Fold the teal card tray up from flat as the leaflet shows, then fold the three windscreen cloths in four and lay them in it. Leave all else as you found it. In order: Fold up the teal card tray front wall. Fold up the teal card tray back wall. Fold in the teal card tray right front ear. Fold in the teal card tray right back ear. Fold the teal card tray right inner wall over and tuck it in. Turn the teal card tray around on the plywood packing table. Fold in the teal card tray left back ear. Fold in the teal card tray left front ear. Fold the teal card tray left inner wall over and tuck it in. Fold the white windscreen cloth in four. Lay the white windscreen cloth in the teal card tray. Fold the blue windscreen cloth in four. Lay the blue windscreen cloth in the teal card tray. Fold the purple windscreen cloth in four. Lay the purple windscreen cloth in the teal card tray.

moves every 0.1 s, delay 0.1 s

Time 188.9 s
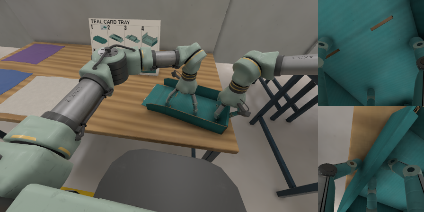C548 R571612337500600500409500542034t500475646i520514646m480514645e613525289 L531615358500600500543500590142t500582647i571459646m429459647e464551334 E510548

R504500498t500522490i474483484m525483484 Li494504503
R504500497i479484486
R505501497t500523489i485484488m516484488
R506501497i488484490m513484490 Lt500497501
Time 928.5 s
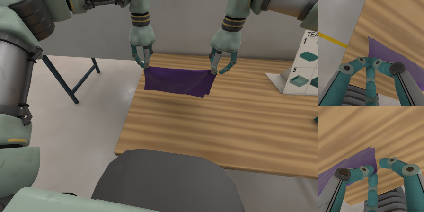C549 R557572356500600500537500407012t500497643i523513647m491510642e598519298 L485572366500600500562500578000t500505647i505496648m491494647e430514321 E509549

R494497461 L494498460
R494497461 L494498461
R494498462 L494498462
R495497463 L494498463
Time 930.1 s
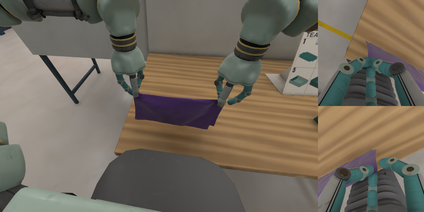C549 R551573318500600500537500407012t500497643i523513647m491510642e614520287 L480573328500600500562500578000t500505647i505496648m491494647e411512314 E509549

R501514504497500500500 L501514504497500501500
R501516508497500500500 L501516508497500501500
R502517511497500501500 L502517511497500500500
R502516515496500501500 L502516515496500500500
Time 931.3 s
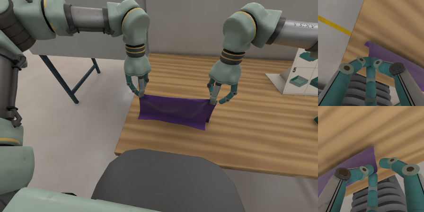C549 R554587333498599487537489408012t500497643i523513647m491510642e609528295 L482587343498599487562511578000t500505647i505497648m491494647e419522321 E509549

R503517521496500500500 L503516521496500500500
R503517521496500500500 L503517521496500500500
R503517521496500500500 L503518521496500501500
R503518520496500501500 L503518520497500501500
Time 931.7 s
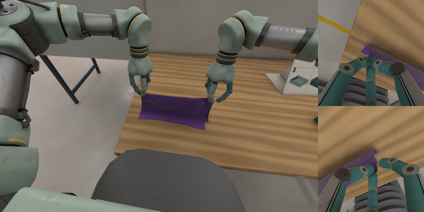C549 R554593340498598482537484408012t500497643i523513647m491510642e604531299 L483593349498598482562515577000t500505647i505497648m491494647e424525324 E509549

R503518520497500501500 L503519520497500501500
R503519519497500501500 L503519519497500501500
R503520518497500500500 L502520519497500500500
R503521517497500500500 L502521517497500500500
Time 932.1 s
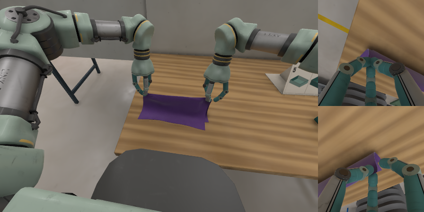C549 R555599346497598479537481409012t500497643i523513647m491510642e600535303 L484599356497598479562519576000t500505647i505497648m491494647e429530326 E509549

R502521516 L502521516497500500500
R502522515498500500500 L502522514
R502522513 L502522513498500500500
R502523511498500500500 L502523511
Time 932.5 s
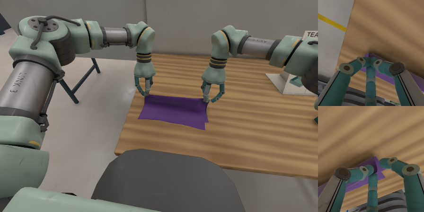C549 R556606351497597476537479410012t500497643i523513647m491510642e596539306 L484606360497597476562521576000t500505647i505497648m491494647e434535328 E509549

R502522510 L502522510499500500500
R501519507 L501519507
R501514505 L500514505
R501508502 L500508502
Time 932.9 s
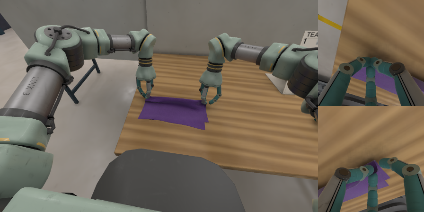C549 R556612354497597474537477410012t500497643i523513647m491510642e593543308 L485612363497597474562522575000t500505647i505497648m491494647e437539330 E509549

hold
hold
hold
hold
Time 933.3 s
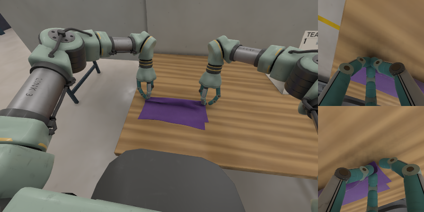C549 R556613354497597475537478410012t500497643i523513647m491510642e593544308 L485613364497597475562522576000t500505647i505497648m491494647e438540330 E509549

Rt500507495i497499500m503494499
Rt500473504i500501500m484504506
Rt500468504m481504506
Rt500471503
Rt500493501i501500500m495502501
R499498499t500505500m502501499
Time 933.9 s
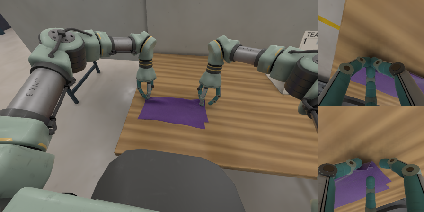C549 R557613354497597475537478410043t500467647i523513647m474513648e593544308 L485613364497597475562522576000t500505647i505497648m491494647e438540330 E509549

R499497499
R499496499
R500496498
R500494497502500500500
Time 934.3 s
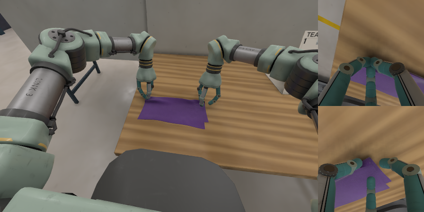C549 R556613354497597475537478410037t500474647i523513647m477514647e592544308 L485613364497597475562522576000t500505647i505497648m491494647e438540330 E509549

R500492497505499500500
R500489496508499499500 L500499498
R500488494511499499500
R499489491514500498500
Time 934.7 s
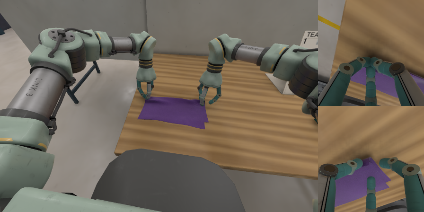C549 R557611354498598479537482409037t500474647i523513647m477514647e596542306 L485613364497597475562522576000t500505647i505497648m491494647e438540330 E509549

R499491488517500498500
R499493487516500498500
R499495488513500499500
R499496491
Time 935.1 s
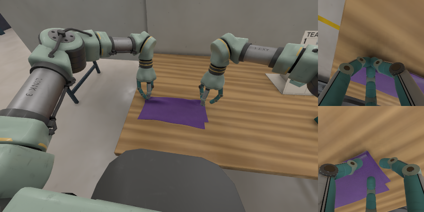C549 R556609351500600495537496407037t500474647i523513647m477514647e604540301 L485613364497597475562522576000t500505647i505497648m491494647e438540330 E509549

hold
hold
hold
hold
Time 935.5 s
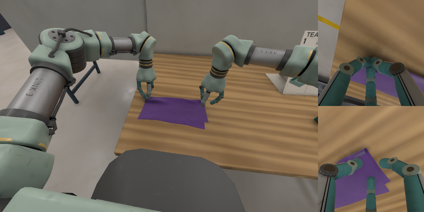C549 R556608350500600500537500407037t500474647i523513647m477514647e606540300 L485613364497597475562522576000t500505647i505497648m491494647e438540330 E509549

Rt500496500i507504500m506496501
Rm509494497
Ri507504500m511493495
Ri508505500m511494495
Ri508505500m511494494
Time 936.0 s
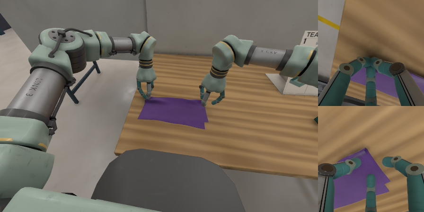C549 R556608350500600500537500407037t500470647i530517647m486508644e606540300 L485613364497597475562522575000t500505647i505497648m491494647e438540330 E509549

Ri508505500m510494494
Rm510494493
Rm510494493
Rm509495492
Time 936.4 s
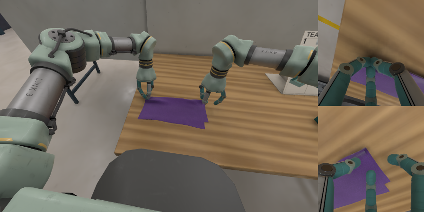C549 R556608350500600500537500407035t500470647i538522647m498501637e606540300 L485613364497597475562522576000t500505647i505497648m491494647e438540330 E509549

Rm509495492
Rm509495491
Rm507496493
Rm504498495
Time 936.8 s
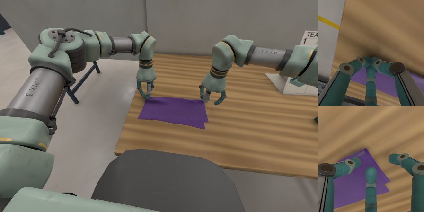C549 R556608350500600500537500407041t500470647i538522647m509495627e606540300 L485613364497597475562522576000t500505647i505497648m491494647e438540330 E509549

Rm502499497
hold
R499499498500502500500
R498500496500505500500
R495501493500510500500t500501500
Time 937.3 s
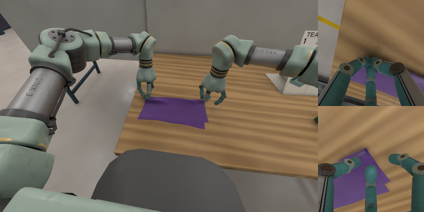C549 R556608350500600500536500407043t500470647i538522647m512493623e606540300 L485613364497597475562522576000t500505647i505497648m491494647e438540330 E509549

R493502490500515499500t500503498
R491502487500519499500t500504498
R490502485500522500500t500503498
R490502485500523500500t500502498
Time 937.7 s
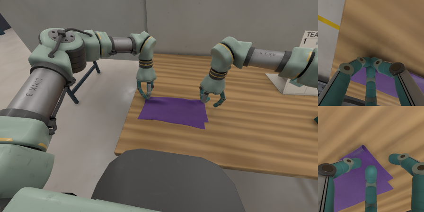C549 R554609347500600500522500403041t500473645i538522647m512493623e606542300 L485613364497597475562522576000t500505647i505497648m491494647e438540330 E509549

R490502485500523500500
R490502485500523500500t500502498
R490502485500523500500t500502498
R490503485500522500500t500502498
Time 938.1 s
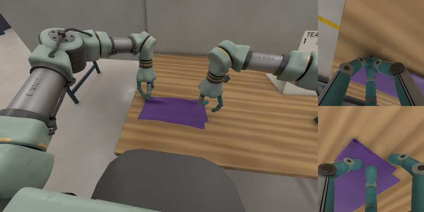C549 R551610343500600500498500400039t500475643i538522647m512493623e607544300 L485613364497597475562522576000t500505647i505497648m491494647e438540330 E509549

R490502486500521500500t500502498
R491501488500517500500t500502498
R493501491500513500500
R496500494500508500500t500501498
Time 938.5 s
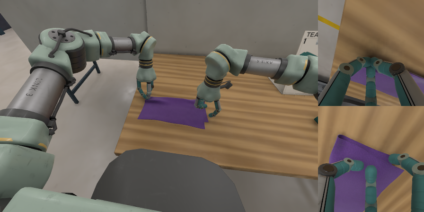C549 R549611339500600500477500403038t500477640i538522647m512493623e607545300 L485613364497597475562522576000t500505647i505497648m491494647e438540330 E509549

Rt500501498
Rt500501498
Rt500501499
Rt500501499
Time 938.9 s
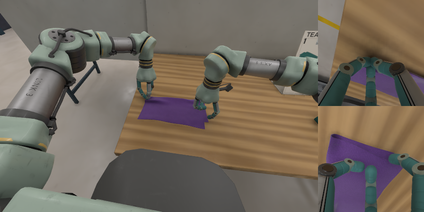C549 R548611338500600500472500404036t500479637i538522647m512493623e607546300 L485613364497597475562522576000t500505647i505497648m491494647e438540330 E509549

hold
R500499499t500497500
Rt500497500
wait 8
Rt500461509i493496499m462522523
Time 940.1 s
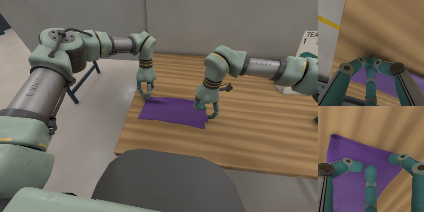C549 R548611338500600500473500404038t500477637i538522647m512493623e607546300 L485613364497597475562522576000t500505647i505497648m491494647e438540330 E509549

Rt500463509i489494500
Ri489494500
Rt500488500i496497500
Rt500494500i496497500
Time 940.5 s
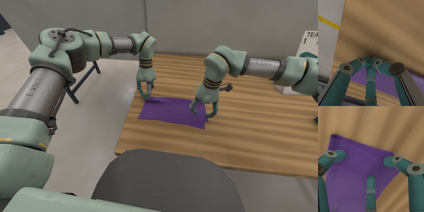C549 R548611338500600500473500404065t500440647i528517647m476514646e607546300 L485613364497597475562522576000t500505647i505497648m491494647e438540330 E509549

Rt500499500
Rt500510500
Rt500516500
Rt500515500
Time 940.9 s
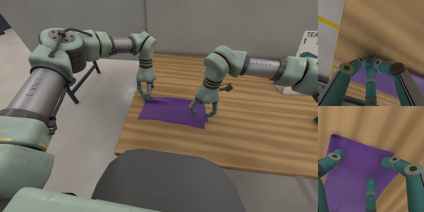C549 R548611338500600500473500404060t500446647i526515647m474515646e607546300 L485613364497597475562522576000t500505647i505497648m491494647e438540330 E509549

Rt500512500
Rt500512500
Rt500512500
Rt500512500
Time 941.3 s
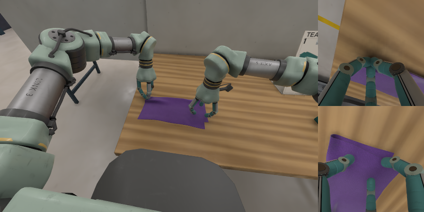C549 R548611338500600500473500404049t500462647i526515647m474515646e607546300 L485613364497597475562522576000t500505647i505497648m491494647e438540330 E509549

Rt500504499i494497498m506496498
Rt500503500i500501500m500500501
Rt500502500i501501500m499501501
Rt500503500m497502501
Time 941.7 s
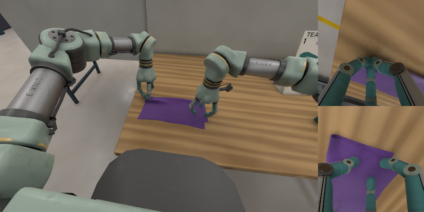C549 R548611338500600500473500404043t500468647i524514646m475514647e607546300 L485613364497597475562522576000t500505647i505497648m491494647e438540330 E509549

hold
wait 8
Ri509505500m505497501
Rm507496500
Ri509505500m507496500
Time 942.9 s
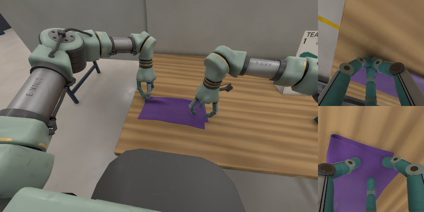C549 R548611338500600500473500404046t500470647i531518647m477513647e607546300 L485613364497597475562522576000t500505647i505497648m491494647e438540330 E509549

Ri508504500m508495498
Rm508495498
Rm508495498
Rm508495498
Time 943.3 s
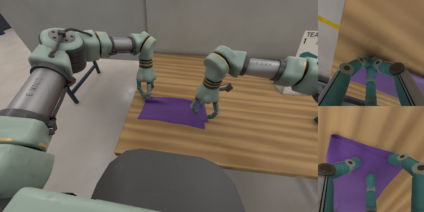C549 R548611338500600500473500404044t500470647i538522647m486508645e607546300 L485613364497597475562522576000t500505647i505497648m491494647e438540330 E509549

Rm508496497
Rm508495497
Rm508495497
Rm508496497
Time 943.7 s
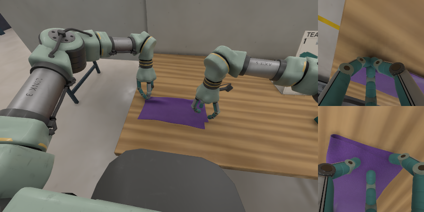C549 R548611338500600500473500404038t500470647i539522647m495502642e607546300 L485613364497597475562522576000t500505647i505497648m491494647e438540330 E509549

hold
hold
R499500499m501499499
R499502500
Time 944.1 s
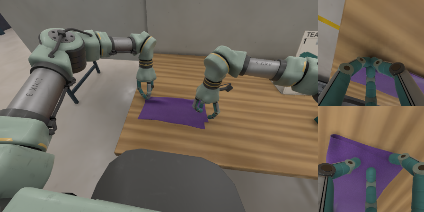C549 R548611338500600500473500404034t500470647i539522647m500500640e607546300 L485613364497597475562522576000t500505647i505497648m491494647e438540330 E509549

R499505500501500500500
R499507501
R499509500
R499509500
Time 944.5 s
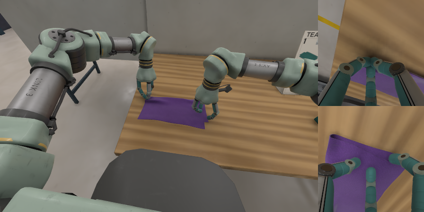C549 R548613339500600500472500404035t500470646i539522647m501500640e607547300 L485613364497597475562522576000t500505647i505497648m491494647e438540330 E509549

R499509499
R500507499
R500504499
hold
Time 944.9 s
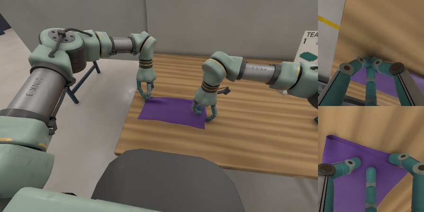C549 R548616339500600501473501404034t500470646i539522646m501500640e606549301 L485613364497597475562522576000t500505647i505497648m491494647e438540330 E509549

hold
Rt500484501
Rt500482502
Rt500482502
Rt500482500
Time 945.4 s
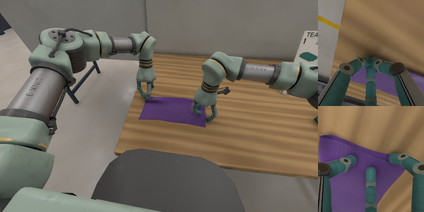C549 R548616339500600501473501404043t500457648i539522646m501500640e606549301 L485613364497597475562522576000t500505647i505497648m491494647e438540330 E509549

Rt500482499
Rt500482499
hold
Rt500491499
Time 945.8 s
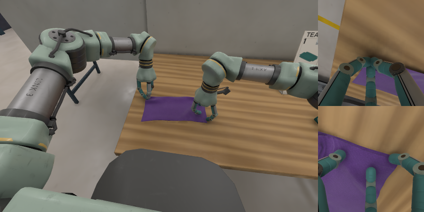C549 R548616339500600501473501404056t500437647i539522646m501500640e606549301 L485613364497597475562522576000t500505647i505497648m491494647e438540330 E509549

Rt500493500
Rt500494500
Rt500495500
hold
hold
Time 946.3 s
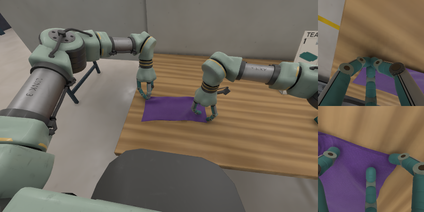C549 R548616339500600501473501404062t500429647i539522646m501500640e606549301 L485613364497597475562522576000t500505647i505497648m491494647e438540330 E509549

Rt500499500
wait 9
L500500499498500501500
L500500500497500501500
L500502500494500501500
L500503501492500501500
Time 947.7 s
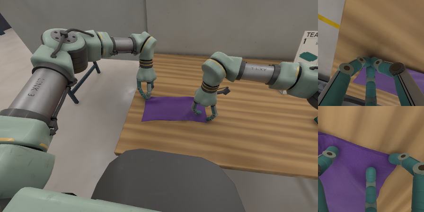C549 R548616339500600501473501404062t500429647i539522646m501500640e606549301 L485614364496596472562524575000t500505647i505497648m491494647e440541330 E509549

L500504502491500501500
L500503503491500501500
L501502504492500501500
L501501505494500501500
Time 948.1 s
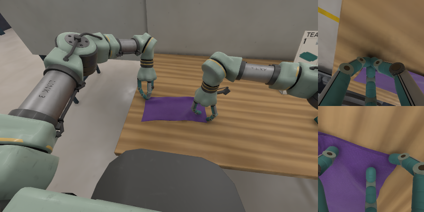C549 R548616339500600501473501404062t500429647i539522646m501500640e606549301 L485615365495593463561532572000t500505647i505497648m491494647e446544331 E509549

L501501505495500501500
L501500505
L500499505498500501500
hold
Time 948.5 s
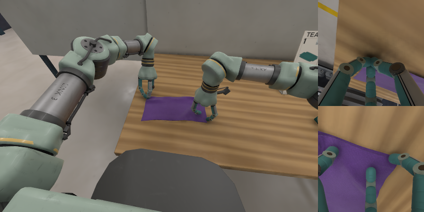C549 R548616339500600501473501404062t500429647i539522646m501500640e606549301 L485615367495591459561536571000t500505647i505497648m491494647e453546331 E509549

L500499501499500500500
hold
hold
hold
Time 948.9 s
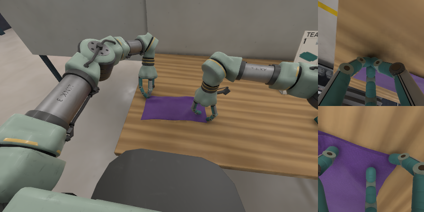C549 R548616339500600501473501404062t500429647i539522646m501500640e606549301 L486615368494591458561536571000t500505647i505497648m491494647e456547331 E509549

hold
hold
hold
hold
L498499497
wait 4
